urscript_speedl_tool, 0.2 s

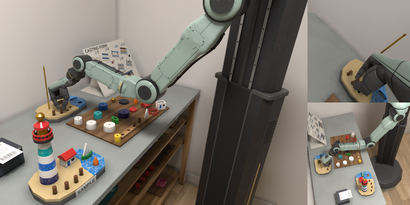R -415 565 1092, -2 100 3, -96 -3 29, 1, tips 20 41 149, 23 67 150, 8 54 75, -13 52 67. Base. Camera 634, 3 43 90, 100 -6 0

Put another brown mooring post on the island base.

speedl(in_tool([0.001, 0.001, 0.029, 0.03, 0.00, 0.00]), a=5)
rq_move(255)
set_thumb([0.000, 0.000, 0.000])
set_index([0.000, 0.000, 0.000])
set_middle([0.000, 0.000, 0.000])
set_ring([0.000, 0.000, 0.000])
set_base([0.000, 0.000, 0.00])
